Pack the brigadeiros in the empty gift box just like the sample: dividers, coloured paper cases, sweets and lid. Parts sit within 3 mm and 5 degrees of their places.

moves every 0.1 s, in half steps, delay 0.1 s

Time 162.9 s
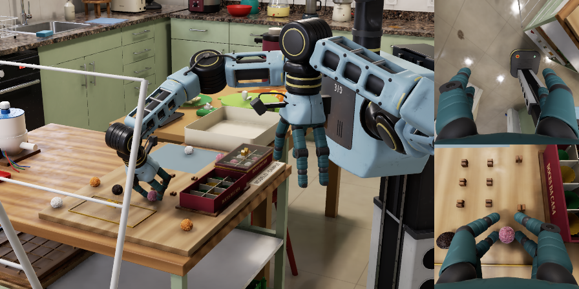C519 R460664631526582551589500455022t518482631i519520631m481521632r481480631e496588652 L538597504500600500477500597112t519566631i519434631m481434631r481566631e595569462

Rm500494497r500509499
Rm500493497r500510498
Rm500492497r500510497
Rm500490497r500510496
hold
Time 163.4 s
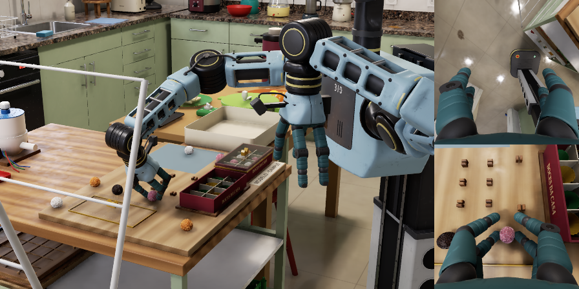C519 R460664631526582551589500455021t518482631i519520631m481521631r481482632e496588652 L538597504500600500477500597112t519566631i519434631m481434631r481566631e595569462

hold
R503480503
R510460503500492500500
R549440504500464500500e509444549
R594428505500432500500e519426578
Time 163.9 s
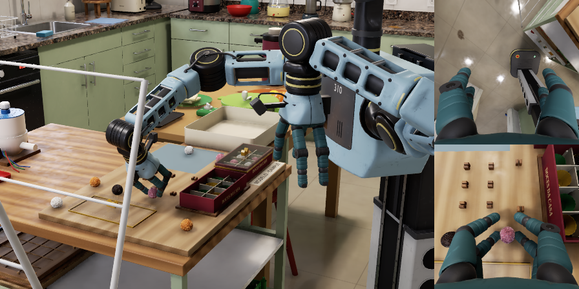C519 R460660631525582552590500457021t518482631i519520631m481521631r481482631e496587653 L538597504500600500477500597112t519566631i519434631m481434631r481566631e595569462

R638428505500402500500e530420595
R664438509500386500500
R649460509500396497500
R616484508500420497500
R569500505500452497500
